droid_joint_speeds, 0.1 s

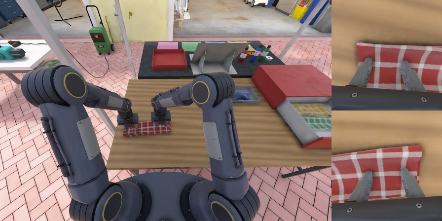R joints -31 57 -4 90 -21 46 39, 462 28 19, 0 -1 -100, 11 -99 1, 50. L joints -11 39 -16 108 -20 35 21, 441 216 19, -1 2 -100, 11 -99 -2, 50. Torso joints 465. Base. Head 0 52. Camera 49 1 693, 62 0 -78, 0 -100 0

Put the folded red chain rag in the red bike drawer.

[0.01, 0.04, -0.01, 0.00, -0.01, -0.05, 0.01, 0.55, 0.02, 0.05, 0.00, 0.00, 0.00, -0.06, 0.00, 0.54, 0.000, 0.000, 0.000, 0.00, 0.00, 0.00]
